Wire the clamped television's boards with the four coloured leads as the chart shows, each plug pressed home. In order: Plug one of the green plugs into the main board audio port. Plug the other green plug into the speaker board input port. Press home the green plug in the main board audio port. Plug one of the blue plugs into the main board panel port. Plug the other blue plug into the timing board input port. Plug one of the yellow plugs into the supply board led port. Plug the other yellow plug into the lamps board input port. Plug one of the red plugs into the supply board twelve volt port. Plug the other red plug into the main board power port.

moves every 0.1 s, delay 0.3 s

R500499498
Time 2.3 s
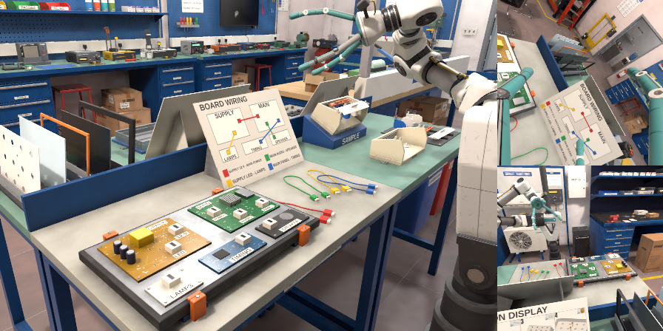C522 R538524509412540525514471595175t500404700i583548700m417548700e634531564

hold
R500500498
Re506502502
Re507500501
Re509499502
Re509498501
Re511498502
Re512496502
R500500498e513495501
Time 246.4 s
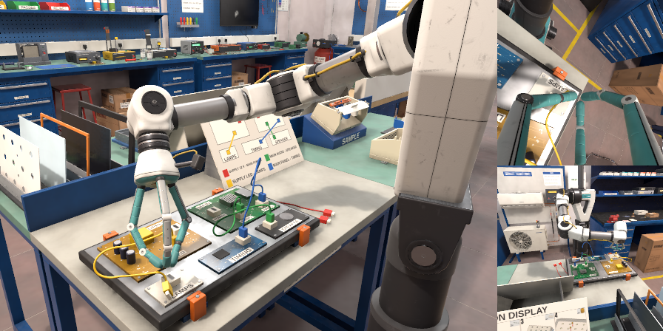C522 R467604391518580443435466431007t500487697i507504696m492505696e527546483

R493509506495507479500
R494510506495507480500
R496511504496506484500
R497511503497505487500
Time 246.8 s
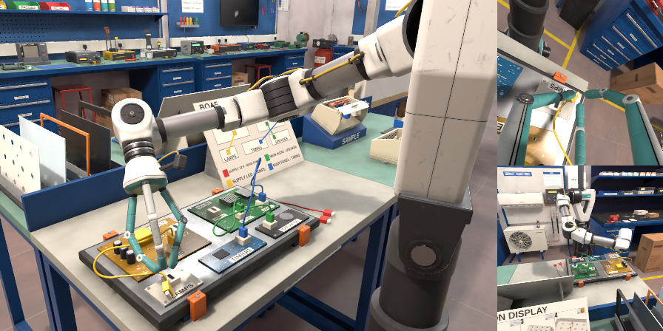C522 R466606393532571437424479438018t500484700i514508699m487507699e523548477

R499510501
R499507500
R500504500
hold
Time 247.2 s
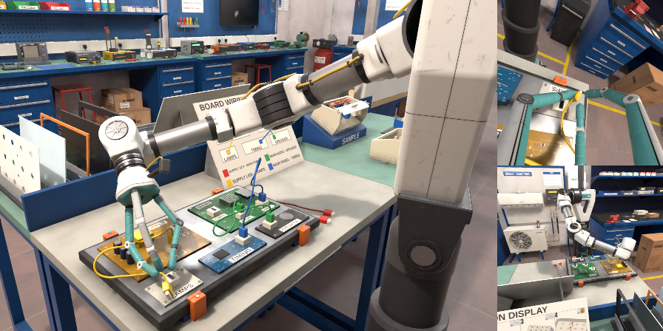C522 R464609394541560431417493445019t500484700i514508699m487508699e520551471

hold
hold
hold
R502501497
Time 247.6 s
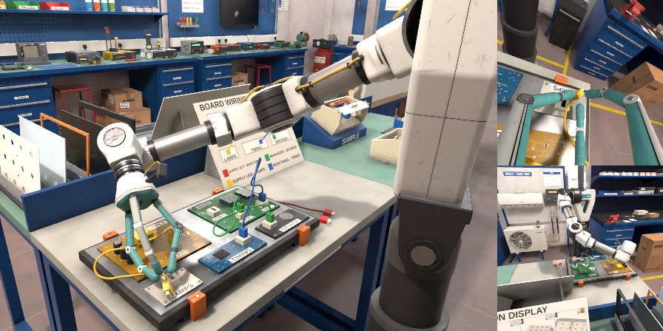C522 R464611395542559430416495446019t500484700i514508699m487508699e519552469

R503503495501500501500
R506506492501500502500
R507507491
R507508491500500502500
R505507492
R503506494
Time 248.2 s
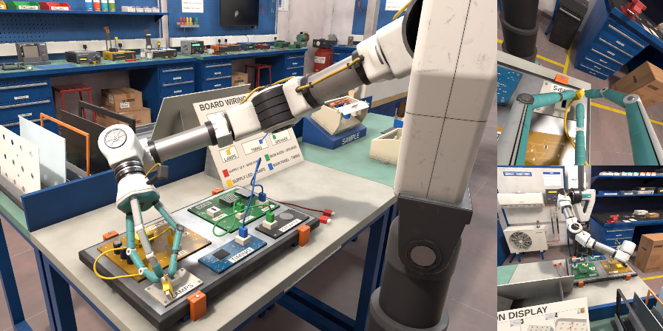C522 R465612394541559431416495446019t500484700i514508699m487508699e519552469

R502504495
hold
hold
hold
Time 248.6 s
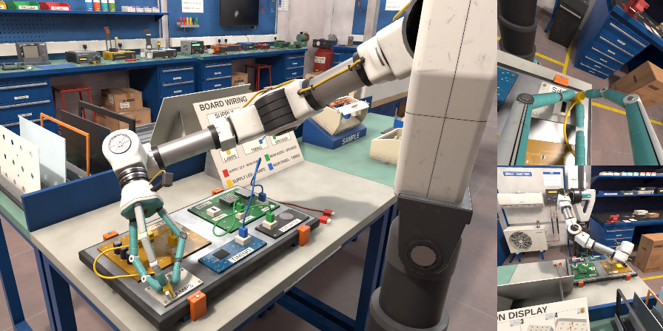C522 R466615391540560431416493446019t500484700i514508699m487508699e521554469

Rt500503500i498499500m502499500
Rt500503499i497498499m503499499
Rt500507497i491495497m508495497
Rt500501500i500501500m499500500
Rt500503499i497498499m504498499
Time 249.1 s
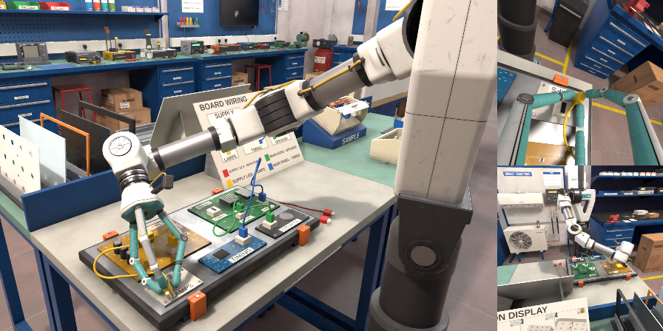C522 R467616391540560431416493446016t500486700i513508699m488507699e521554469

Rt500506499i494496498m507496498
Rt500506498
hold
Ri494497498m507495498
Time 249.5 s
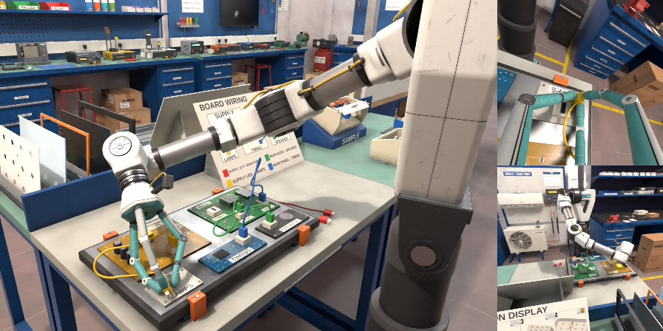C522 R467616391540560431416493446012t500488699i510506698m489507699e521554469

hold
hold
hold
hold
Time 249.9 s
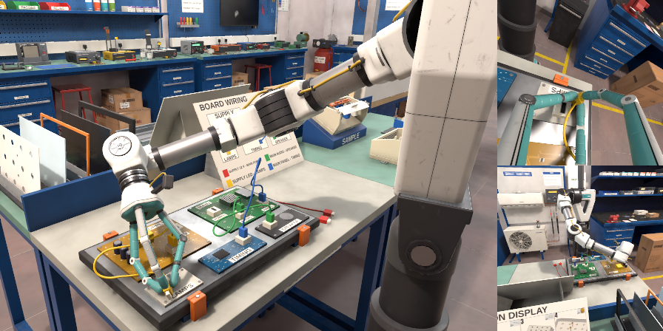C522 R467616391540560431416493446010t500488699i510505698m490507699e521554469

R501498499
R501497499
R501495499
R501493498
R500491498
R500490498
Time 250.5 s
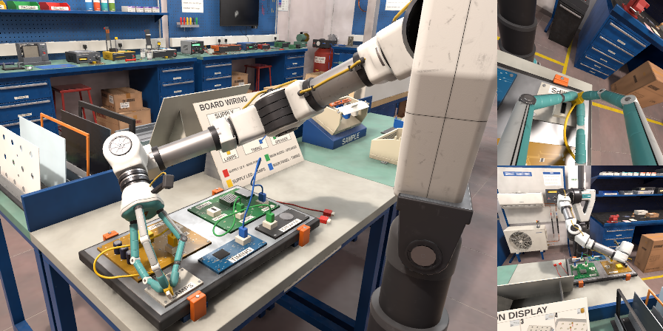C522 R467615391540560431416493446010t500488699i509505698m490507699e521554469

R500492499
R501495499
hold
hold
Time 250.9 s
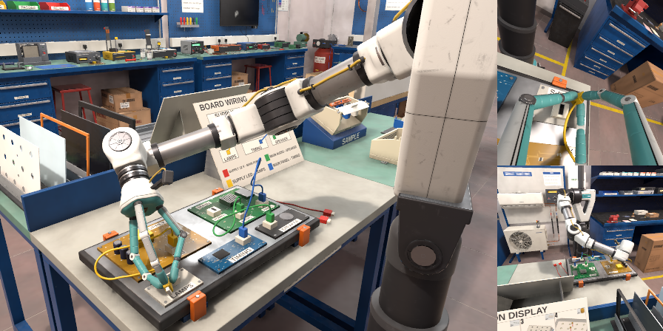C522 R467613391540560431416493446010t500488699i509505698m490507699e521553470

hold
R500495499505497503500t500510497i488493496m513492495
R500491500509494506500t500517494i480489491m521487490
R500487503513491509500t500518493m521485489
R500488505513489510500i489494495m518482490
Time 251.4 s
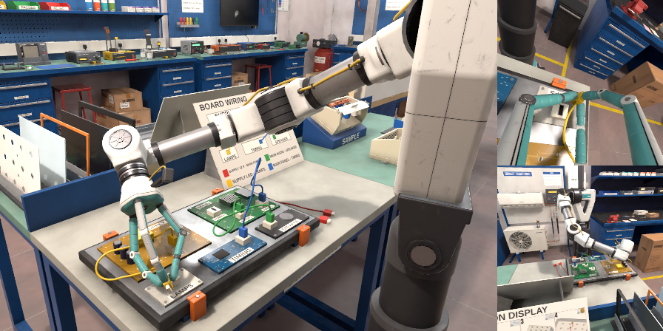C522 R467612391540560431416493446010t500488699i509505698m490507699e521553470

R500489508512487511500t500514495i488494494m516485491
R499490510511485512500
R499492509511484512500t500499503i505504506m497496503
R500494506508488509500i505503505
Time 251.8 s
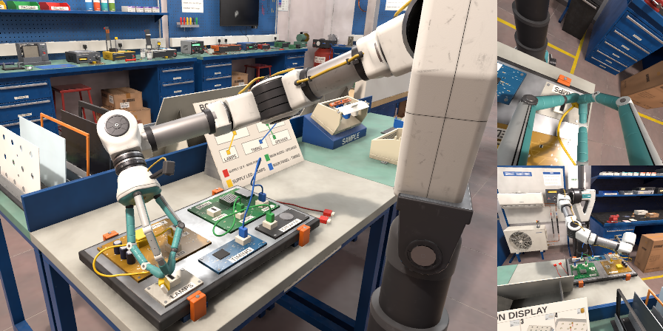C522 R467610393540572443423493437000t500494697i499499694m498507697e518547472

Rt500502501i504502504m499494501
Rt500507499i502501502m504494499
Rt500508497i494497498m509494496
hold
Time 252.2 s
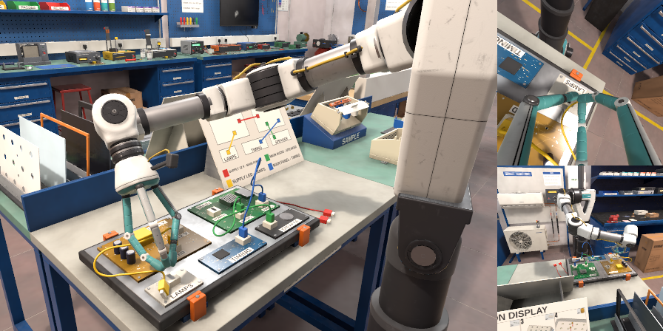C522 R466608397538582458435491424001t500491700i503501699m493505701e515540473

R500499498500501499500t500503498i496497498m506497497
R500500498499503498500t500497499i503501499m499501498
R499501498497506496500t500492500i509505500m494504499
R498503499495510494500t500492500i510506501m492505500
R497504499494514491500
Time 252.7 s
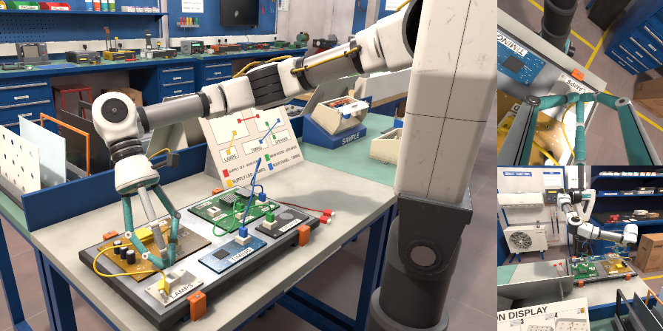C522 R466608398538583458436491424000t500493699i503502699m494503700e515540473

R496505499493516489500
R496506498492518488500
R496506498492518487500
R497506498492518488500
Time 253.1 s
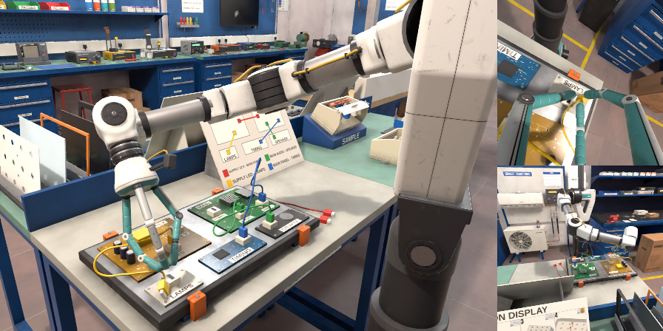C522 R465609397539578451428492431017t500485699i513507699m487508699e516542473

R497505499493516489500
R498504498494513491500
R498502498496510494500
R500502498498506496500
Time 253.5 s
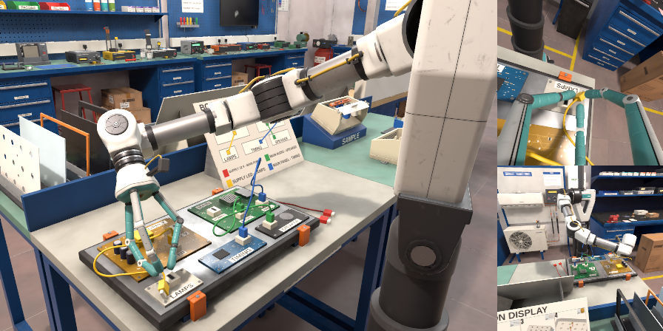C522 R464610395538567436414499449019t500484699i514508700m486508699e520549473

hold
hold
hold
R502501497500500503500
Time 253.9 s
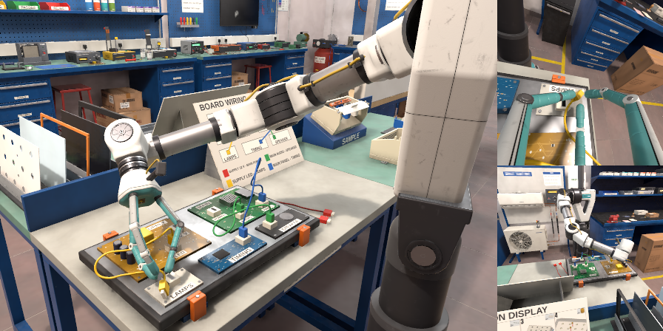C522 R463611395535561429409504458019t500484699i514508700m486508699e522552473

R504503495499500505500
R506506494499500508500
R507507492499499509500
R506507493499499507500
